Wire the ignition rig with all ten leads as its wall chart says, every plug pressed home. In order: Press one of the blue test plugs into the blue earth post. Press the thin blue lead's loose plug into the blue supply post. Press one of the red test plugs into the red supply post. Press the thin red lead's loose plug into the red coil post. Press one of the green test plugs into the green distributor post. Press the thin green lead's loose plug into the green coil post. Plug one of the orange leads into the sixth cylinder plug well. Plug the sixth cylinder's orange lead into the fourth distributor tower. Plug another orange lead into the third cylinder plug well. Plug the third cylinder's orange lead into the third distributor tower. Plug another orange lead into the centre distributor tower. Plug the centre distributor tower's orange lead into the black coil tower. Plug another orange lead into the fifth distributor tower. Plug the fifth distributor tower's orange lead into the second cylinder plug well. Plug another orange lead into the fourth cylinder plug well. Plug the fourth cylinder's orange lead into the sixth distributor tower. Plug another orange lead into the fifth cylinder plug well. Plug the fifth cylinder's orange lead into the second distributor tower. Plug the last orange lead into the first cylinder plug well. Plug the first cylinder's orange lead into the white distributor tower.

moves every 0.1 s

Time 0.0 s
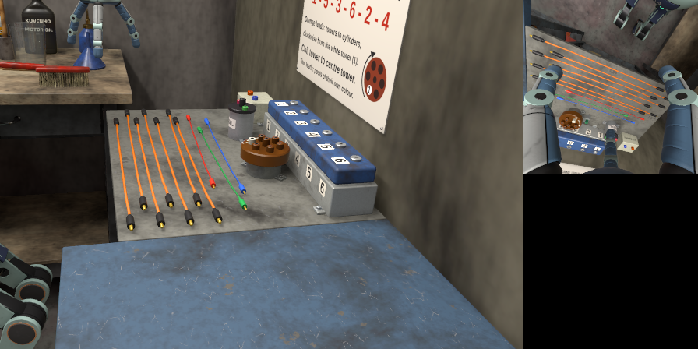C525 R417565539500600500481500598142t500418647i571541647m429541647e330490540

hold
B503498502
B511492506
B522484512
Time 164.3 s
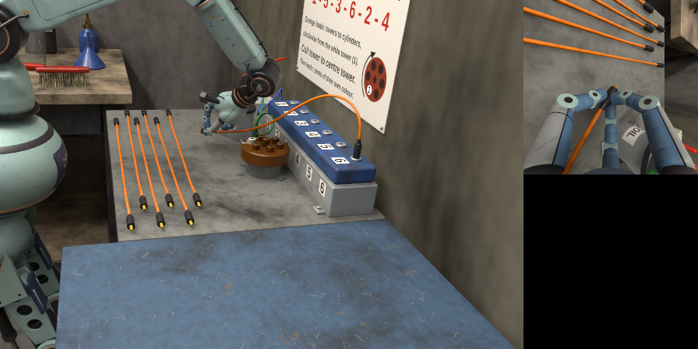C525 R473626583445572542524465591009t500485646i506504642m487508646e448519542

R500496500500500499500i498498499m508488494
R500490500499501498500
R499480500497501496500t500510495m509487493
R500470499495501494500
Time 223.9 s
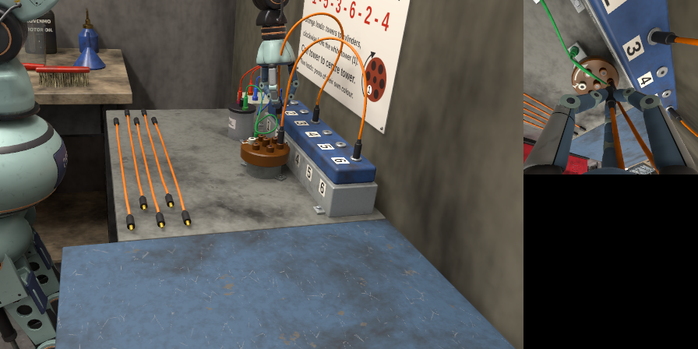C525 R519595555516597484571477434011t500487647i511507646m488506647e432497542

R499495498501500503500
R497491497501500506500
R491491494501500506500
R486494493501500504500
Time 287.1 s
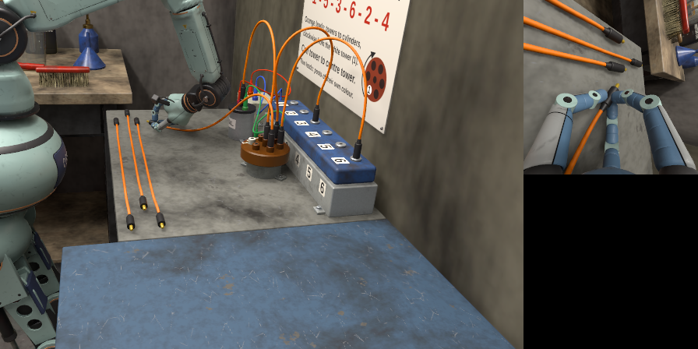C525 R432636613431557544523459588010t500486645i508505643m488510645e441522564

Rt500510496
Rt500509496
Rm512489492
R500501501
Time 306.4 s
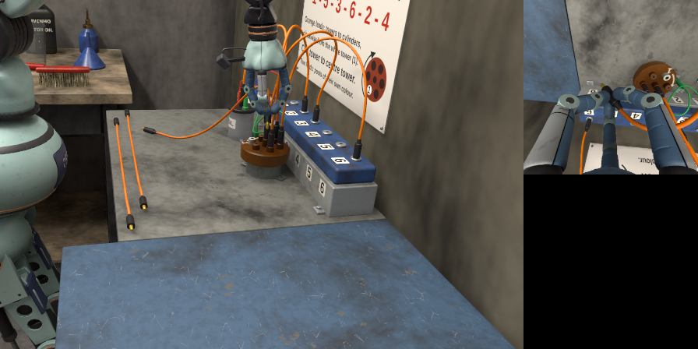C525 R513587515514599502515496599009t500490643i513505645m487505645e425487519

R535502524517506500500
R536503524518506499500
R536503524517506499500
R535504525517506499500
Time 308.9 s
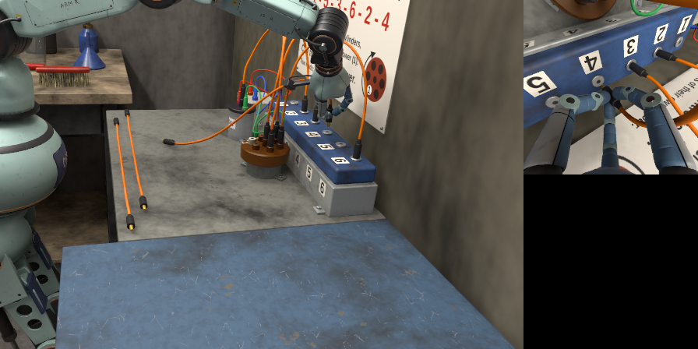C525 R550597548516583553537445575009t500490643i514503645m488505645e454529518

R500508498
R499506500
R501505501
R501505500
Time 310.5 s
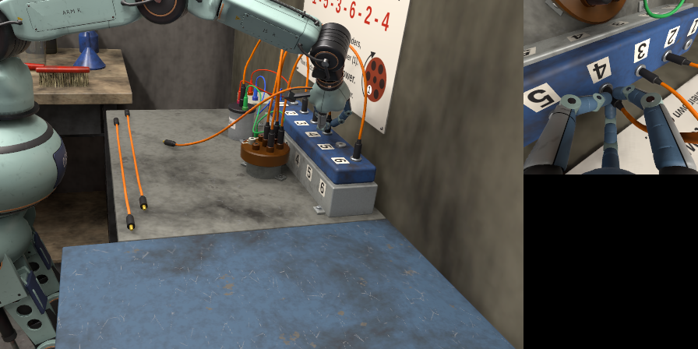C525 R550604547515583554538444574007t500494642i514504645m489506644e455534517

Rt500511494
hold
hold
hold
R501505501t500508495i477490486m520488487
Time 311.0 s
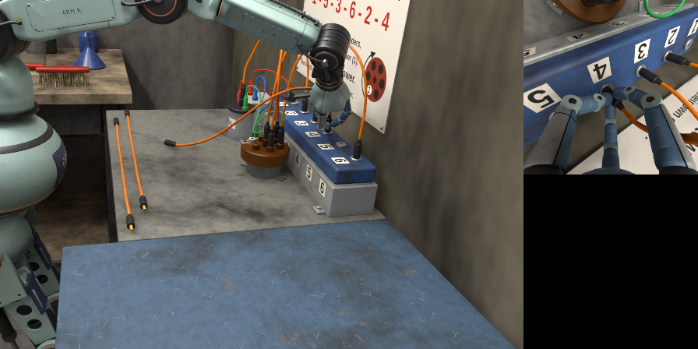C525 R549604547515583554538444574006t500494642i514504645m489506644e455534517

R501502501t500499500i487496494m510494495
R501502501t500488503i501504500m496502501
Rt500484504i506507502m492505502
Rt500484504i506508502m491506502
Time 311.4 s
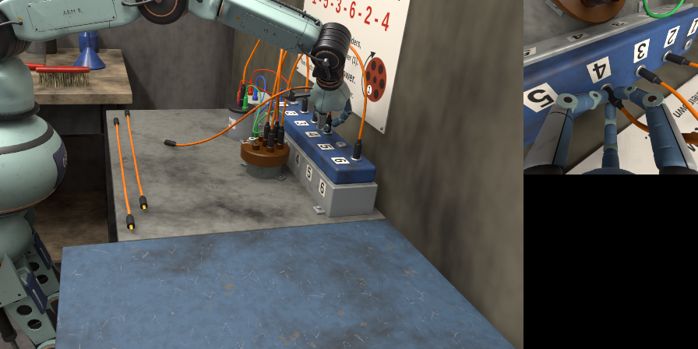C525 R549604547515583554538445574017t500484645i516506645m486508645e455534517

Rt500492502i506508502m492505502
Rt500498501i503504501m497502501
Rt500501500i500501500
hold
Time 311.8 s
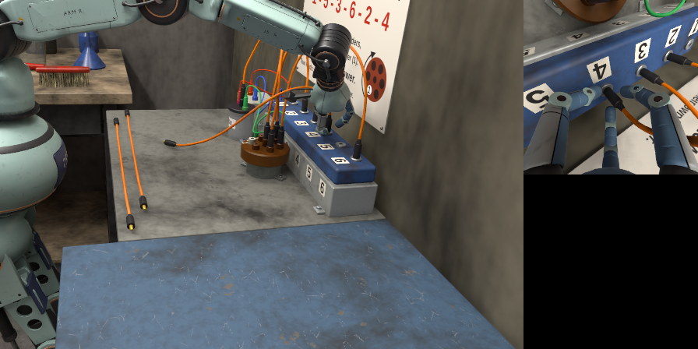C525 R550604548515583554538445574032t500476647i521513647m479512647e455534518

Ri499499500
hold
hold
R498496494500501501500t500503499i496497498m504498498
R495492487499502502500t500509497i489493495m512493495
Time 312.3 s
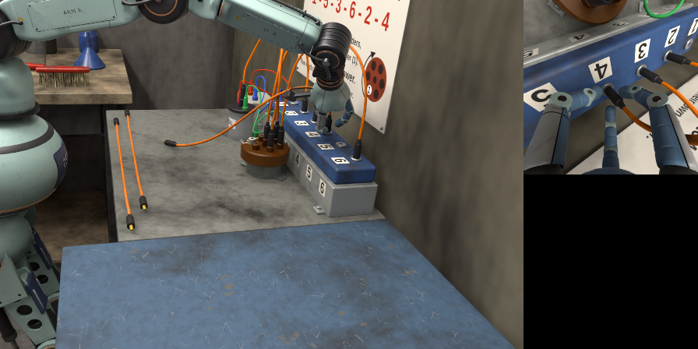C525 R549603546515583554540445574027t500479646i518510646m481511646e455533517

R490487480498504504500t500504499i495497498m505497498
R485484474498506507500t500508497i489494495m511494495
R478482472497508510500t500496502i505503503m495503503
R472482472496511512500t500496502
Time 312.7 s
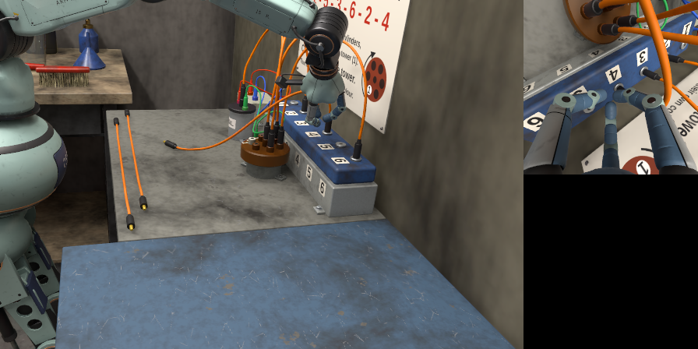C525 R541596535510586549553453571015t500483645i513507644m487507644e451523513

R467483477496512513500
R464487482496512514500
R464491488496512514500
R464493493496512514500
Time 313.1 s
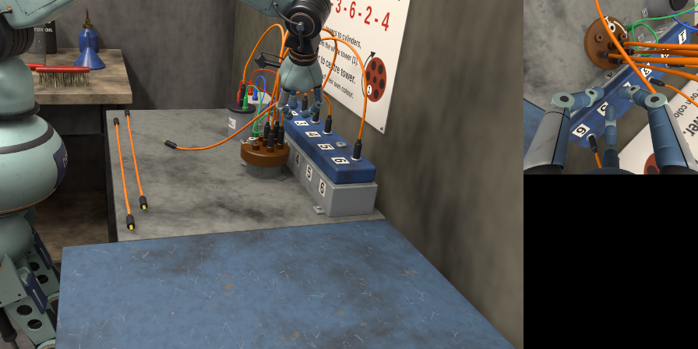C525 R528591528503590544571467562025t500480647i518510647m483510647e443508512

R463494497496512514500
R463496501496512514500
R463498504495512515500
R464499506495512515500
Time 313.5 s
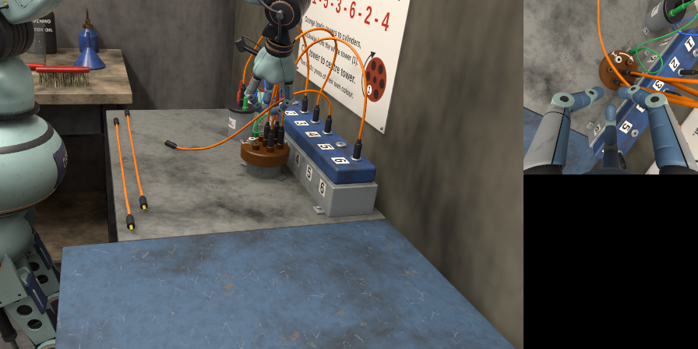C525 R511589528492592539587487548025t500480647i518510647m482510647e436498514

R464500509496512514500
R463501511496512514500
R463502512496512514500
R464502514496512514500
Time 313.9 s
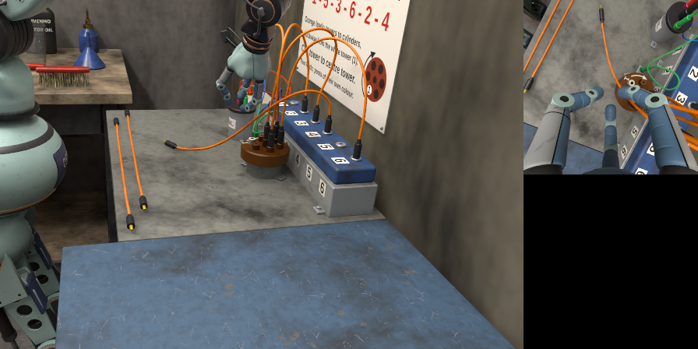C525 R493590533478591536595511529025t500480647i518510647m482510647e430491517

R466503515496512514500
R466505516496512514500
R468507517496512514500
R469508519496513514500
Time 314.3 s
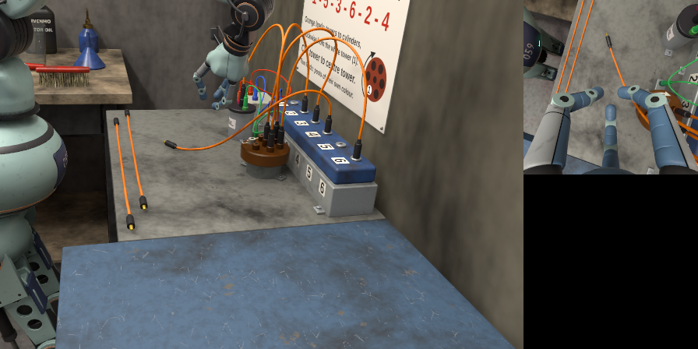C525 R478592541467587536594532509025t500480647i518510647m482510647e426488521

R472510520497512513500
R474512521497512513500
R476514523496512514500
R478516525496512514500
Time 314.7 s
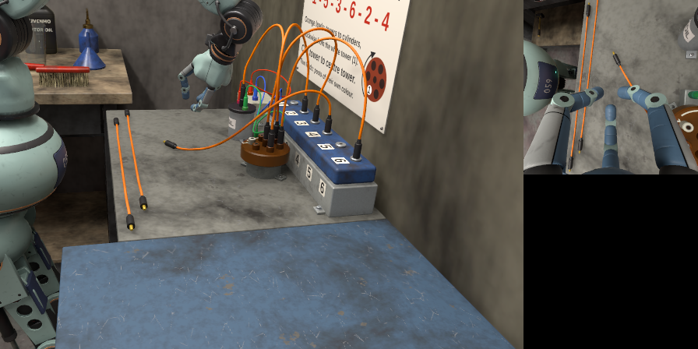C525 R466597551456581538586551490025t500480647i518510647m482510647e426488524

R480519527496513514500
R483521527496512513500
R484525527497512513500
R485529526497512513500
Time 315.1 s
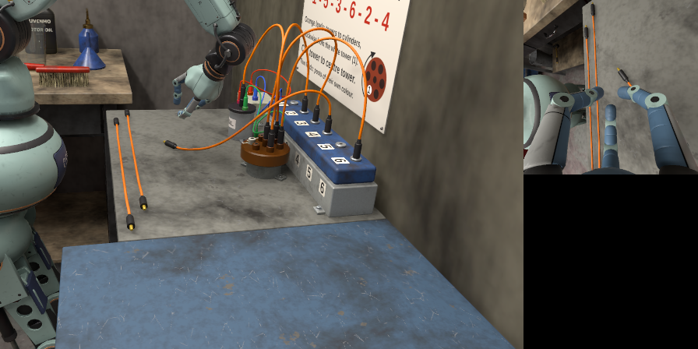C525 R459605561449575542572564474025t500480647i518510647m482510647e432494529

R486535524497512513500
R487539521497512511500
R490537515497509509500
R493532509498506506500
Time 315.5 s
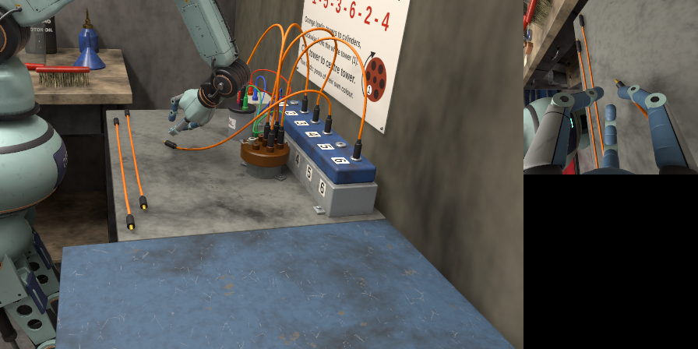C525 R453623571443567547553574459025t500480647i518510647m482510647e441505534

R496522505499504503500
R498513502499503502500
R499506500
hold
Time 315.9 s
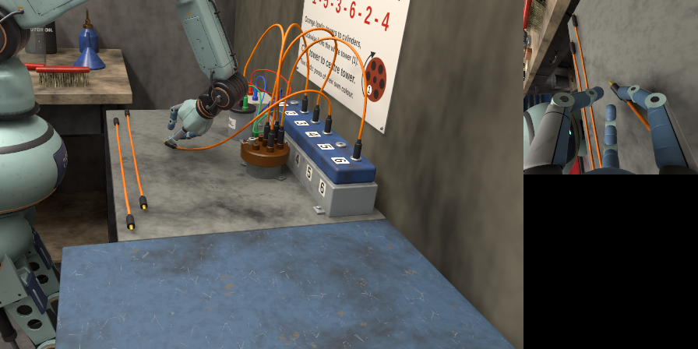C525 R452628572443566549550575456025t500480647i518510647m482510647e444511535

hold
R500500500
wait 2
R499503501503500503500
R498505503505499505500
R498509503505499505500
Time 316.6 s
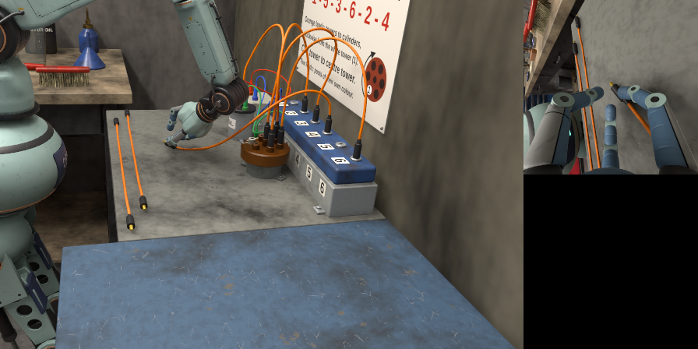C525 R451629573440562551547578460025t500480647i518510647m482510647e446514534

R498511503504500504500
R499512502
R499512501501500501500
R499510500
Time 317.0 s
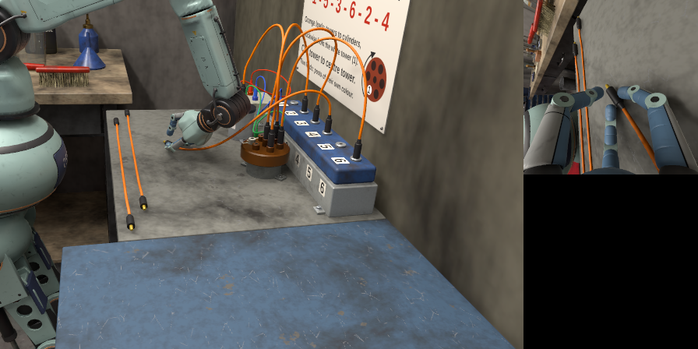C525 R451634574438557553544582463025t500480647i518510647m482510647e449520534

R500507500
R500504500
R500503500i500502500
Rt500505500i495500501m504500501
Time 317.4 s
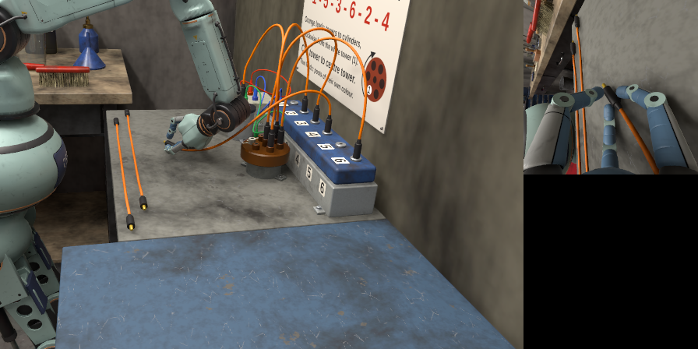C525 R451636573438557553544582463023t500480647i518507646m482507646e450522534

Ri495500501
Rt500505500i495500500m505500500
Rt500503499i496501499m504501499
Rt500505497i491498496m509498496
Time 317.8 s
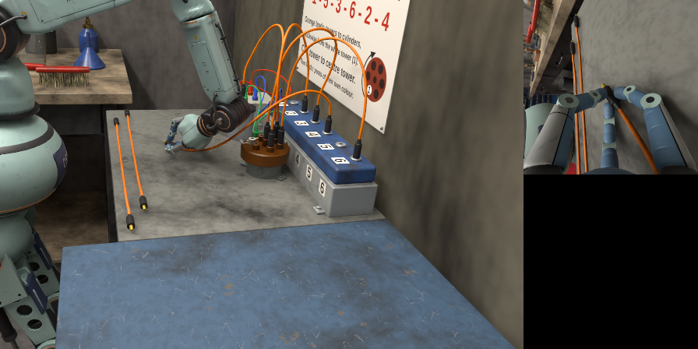C525 R451636574438557553544582463015t500485647i515506647m485505647e450522534

Rt500509495i486495493m514495493
Rt500510495i483493491m517493491
hold
Ri484494491m516494491
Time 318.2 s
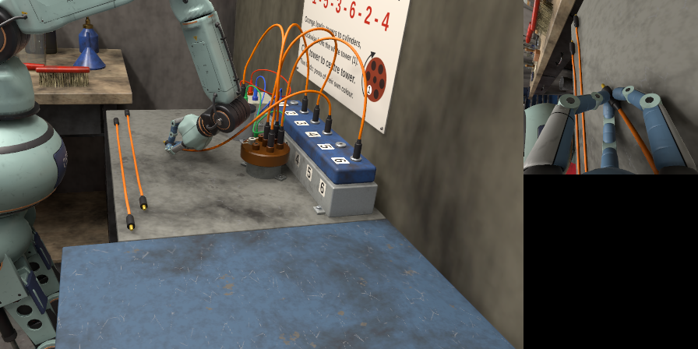C525 R451636574438557553544582463010t500490644i513504646m487504646e450522534

hold
hold
R500496500
R500490500
R500484500t500506497
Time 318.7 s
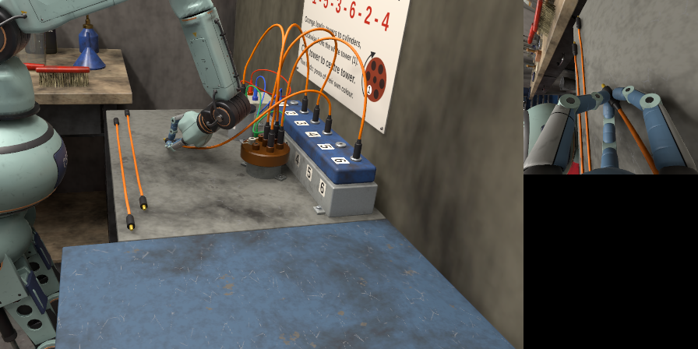C525 R451633574438557553544582463010t500490644i513504646m487504646e449520534

R500481500
R499486500
Rm517495491
Ri483495491
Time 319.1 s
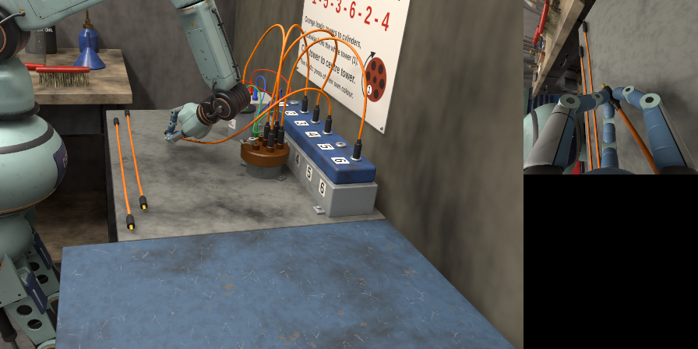C525 R450629574438558553544582463010t500490644i513504646m487504646e447516534

hold
hold
R500493500500499499500
R501485500500497497500
R501476499500495494500
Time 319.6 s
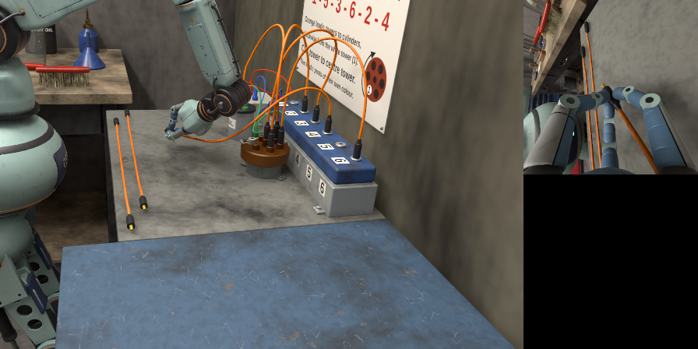C525 R451626574438559552546581464010t500490644i513504646m487504646e446513534

R500468499500494491500
R502462497500493488500
R505460494500491486500
R508463492500490485500
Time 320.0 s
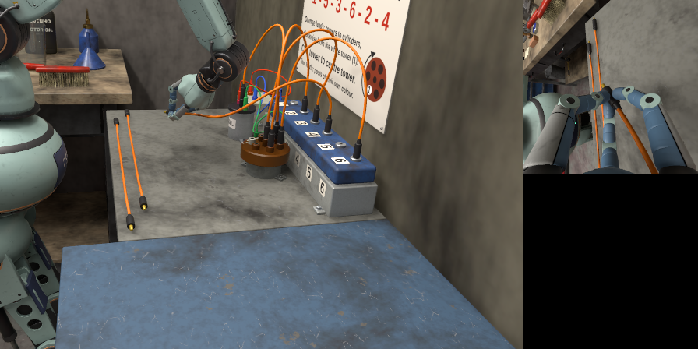C525 R452610572444569545563571470010t500490644i513504646m487504646e434497534

R510469490500489485500i483496491
R513477488500489485500
R515484487500490485500
R517488485499490485500
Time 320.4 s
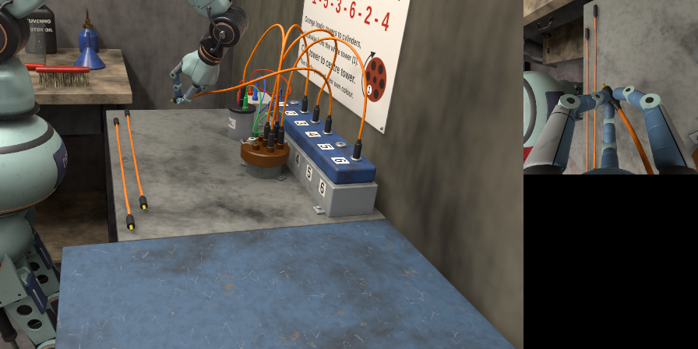C525 R457600567454580538580556480009t500490644i513505646m487504646e424487533

R517491484499490484500
R516494484500490484500
R517495483500489484500m518496490
R518496483500489485500
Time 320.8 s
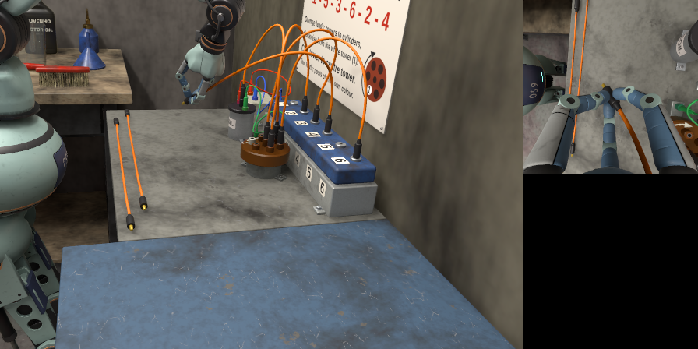C525 R466597559471590531594532495009t500490644i513505646m487505646e419482530

R518497483499490485500
R518498483499490484500t500505497
R517500483500490484500
R518500482500490484500i482496490
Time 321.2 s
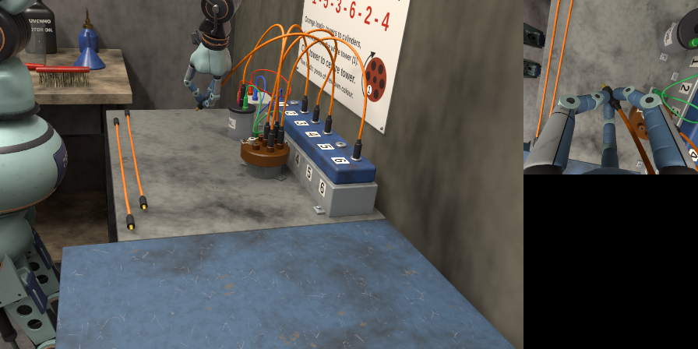C525 R473596552486595527599512508009t500490644i513505646m487505645e415480528

R519500482499490484500m518496491
R518501482499490484500
R518501482500490484500t500505498i483496491
R518501482500490484500
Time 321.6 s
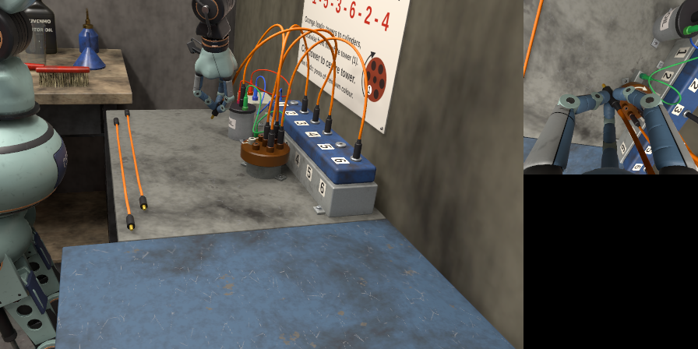C525 R483597543507596526596486526009t500490644i513505646m487505646e412478525

R518502483500490484500
R519503485500490484500i482496490
R520505487500490484500
R524509494500490484500
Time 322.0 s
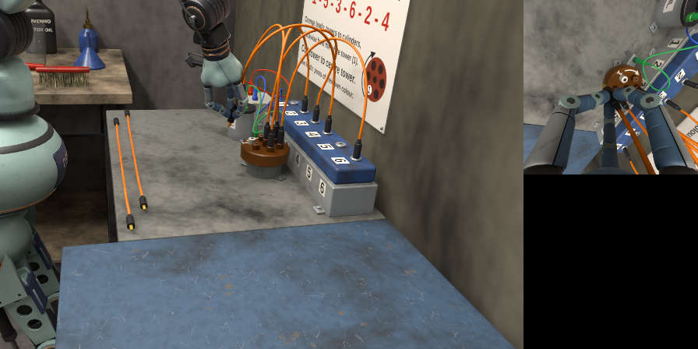C525 R491597537524593529586466538009t500490644i513505646m487505646e413478522

R527513502499490485500
R526514508499492487500i483496491
R522512511500494490500
R515508510500496493500
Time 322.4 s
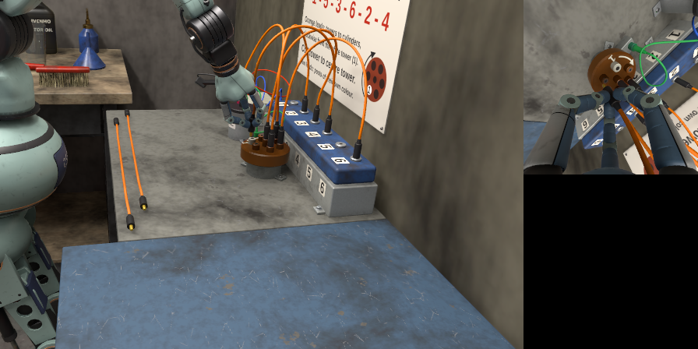C525 R503603539539586532571450549009t500490644i513505646m487505646e421483521

R509506508500497496500i482496490
R504503504
R501501501500500499500
R500499500i482496491
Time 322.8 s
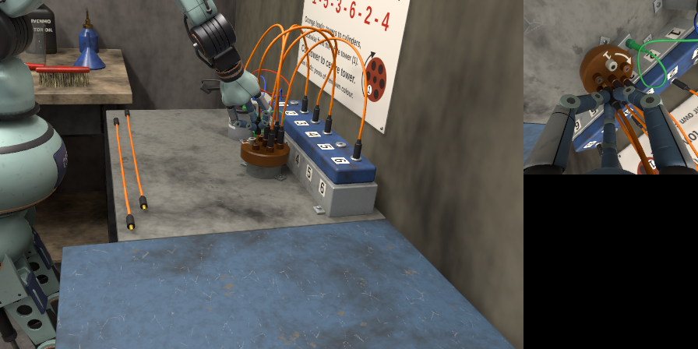C525 R506605540541585533568447551009t500490644i513505645m487505646e423485522

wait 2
Rm519496490
Ri482496490
hold
Rm518496491
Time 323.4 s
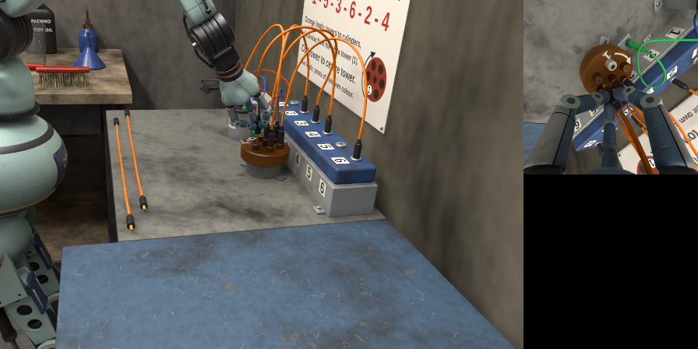C525 R506605541542585533568447551009t500490644i513505646m487505646e422485522

R500503499499500501500i482497491
R500505499498500501500t500504498
R499506499498500501500
R499506500
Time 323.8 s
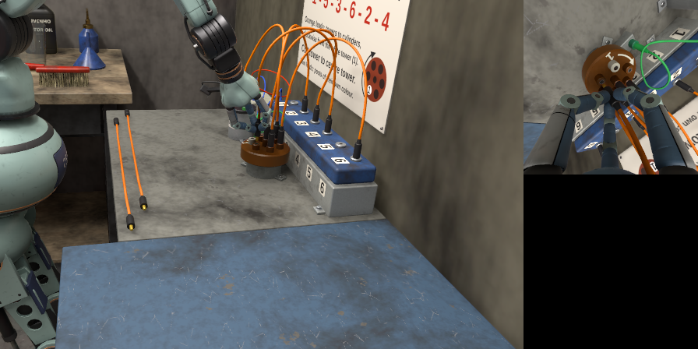C525 R505607540540586531569449552009t500490644i513505646m487505646e423486522

R500506500
R501505500m519497490
R501504500
R500504501
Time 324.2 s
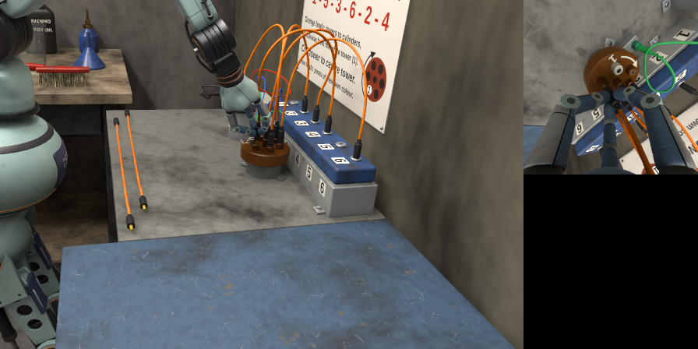C525 R505609540540586531569449552009t500490644i513505646m487505646e425487522

hold
R500502500
hold
hold
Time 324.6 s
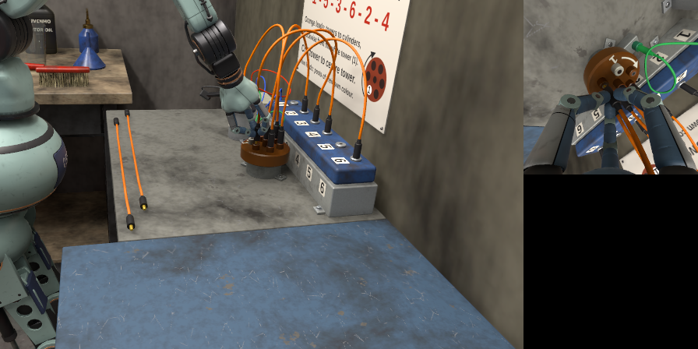C525 R505609540540586531569449552009t500491644i513506646m487506646e425487522

R500504500t500505497i479495488m521494488
R500507500t500506497i478494487m523494487
R500509500t500507496m523493486
R500510500i476493486m524493485
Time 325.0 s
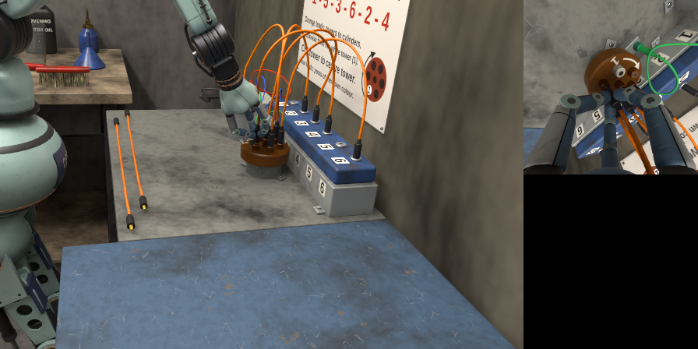C525 R505611540540586531568449552009t500491643i513506645m487506646e426488522

R500512500i477493487
R500513500t500507497i475491485m526491484
Rt500508496i473489482m528489482
Rt500511493i476486483m524486484
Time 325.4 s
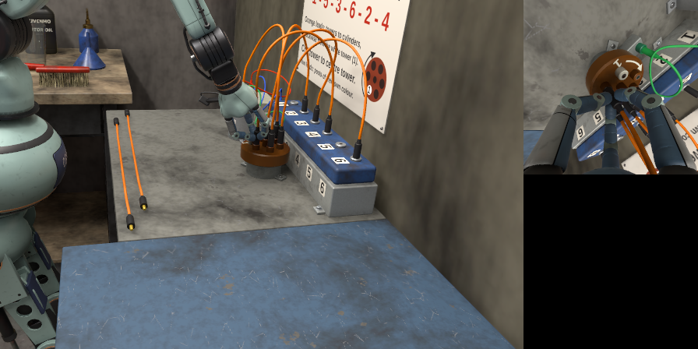C525 R505613540541586531568448552008t500493643i513507645m487507645e427489522

Ri476486484
Rt500510494m523487485
Rt500507495i482490489m518490489
R501505500t500502499i493496497m507496497
R501502500t500499500i501500500m499500500
R501502500t500497500i502501500m498501500
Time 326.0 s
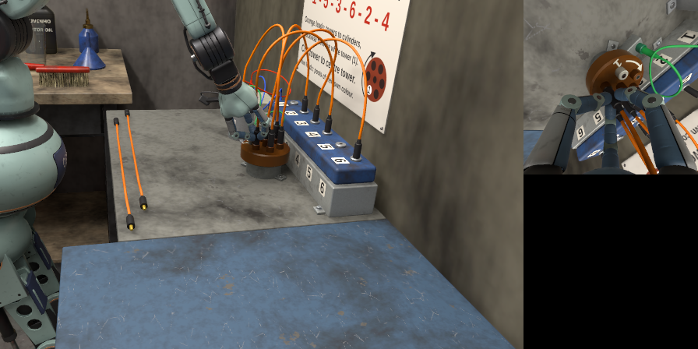C525 R505612540541586531568449552010t500493643i514507645m486507645e427488522

R501502501t500493500i504503500m496503500
Rt500488503i505504501m494504501
Rt500488503i506504501m493505501
Rt500492503i502502501m497502501
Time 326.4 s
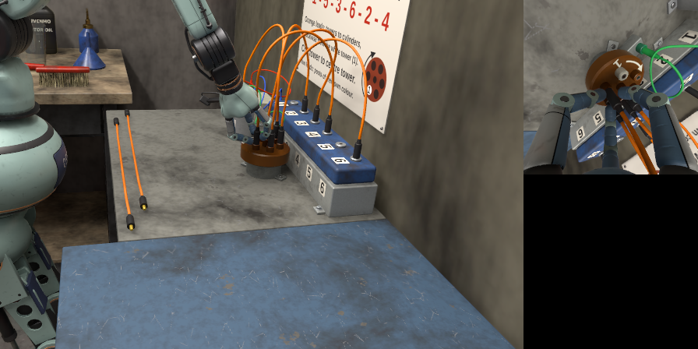C525 R505613540540586531569449552025t500482645i519511646m481511646e427489522

hold
hold
hold
R495497496499499501500t500499500
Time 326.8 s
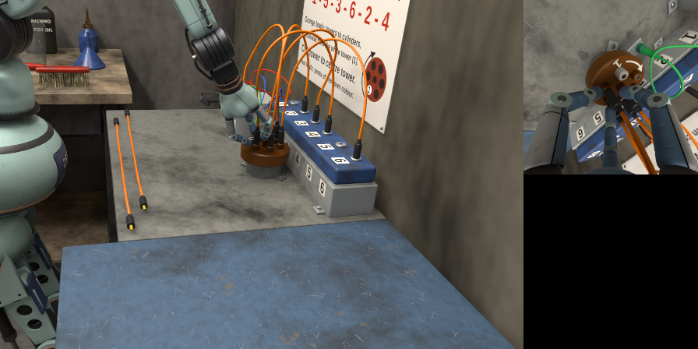C525 R505613540540586531569450552029t500478646i519511646m480511646e427489522

R490493492497498501500t500505498i493496497m507496497
R483488487494496502500t500501500i499499500m502499500
R478485483491495504500t500506498i491495496m509495496
R473484480488493505500t500497501i502501501m498501501
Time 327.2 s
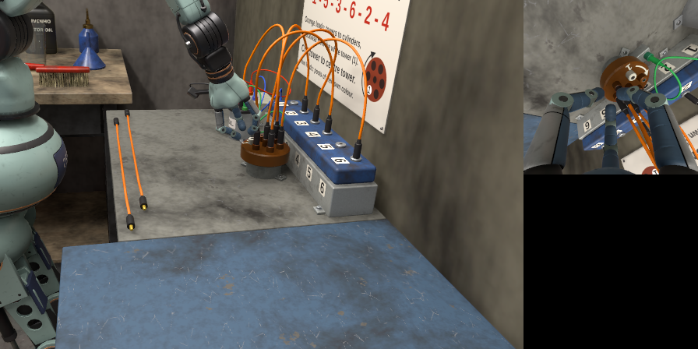C525 R498608535536590526567456560021t500481645i516509645m484509645e421483522

R471485479486492505500t500505498i492495497m507496497
R472489481485491506500t500498502i504502503m496502503
R475494483484491507500i504502502
R477497485484491507500t500497502
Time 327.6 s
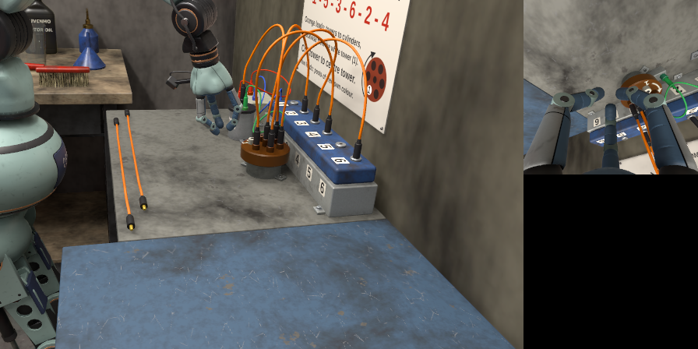C525 R486603526526596510561476576021t500481646i515509646m484509646e411477523

R478499486484491506500
R478499486484491506500m499501500
R478500486484491507500
R478500486483491507500
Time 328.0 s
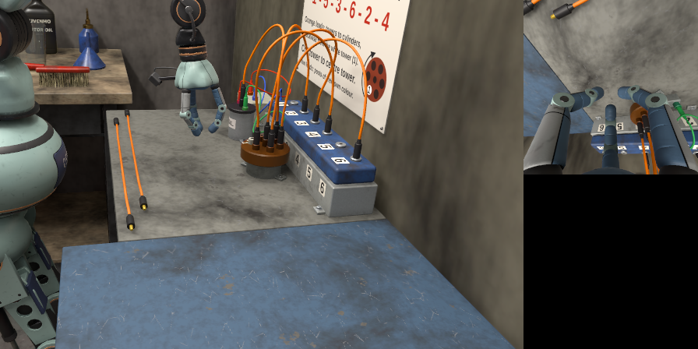C525 R475603519516598487549503587025t500480647i518510647m482510647e407475525

R479500486484491506500
R478501486484491506500
R479502486484491506500
R479502486484491506500
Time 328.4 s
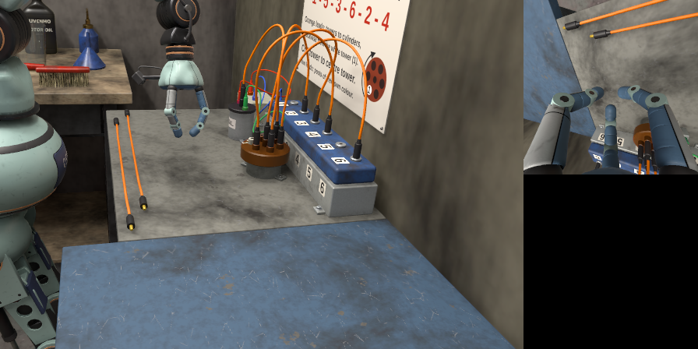C525 R465603512510594466535528589025t500480647i518510647m482510647e406475527

R480503487484491506500
R480506487484491506500
R480509488484491506500
R481511488485491506500
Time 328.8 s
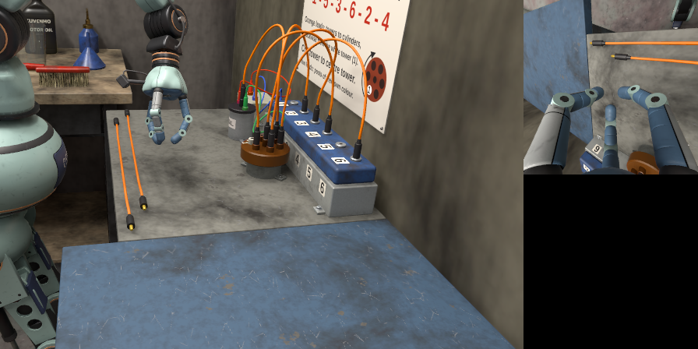C525 R457605507508586449522548585025t500480647i518510647m482510647e408476531

R482514489485491506500
R483519489484491506500
R485524490484491506500
R488532490485491506500
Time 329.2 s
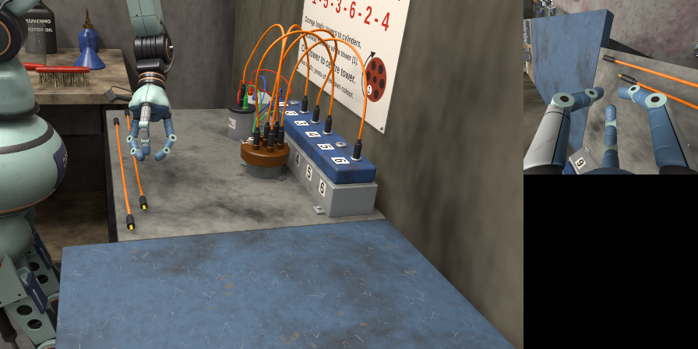C525 R449613502509572431505568573025t500480647i518510647m482510647e419484537

R492537490486492505500
R495535492488493504500
R498530495491494503500
R499521496495497502500
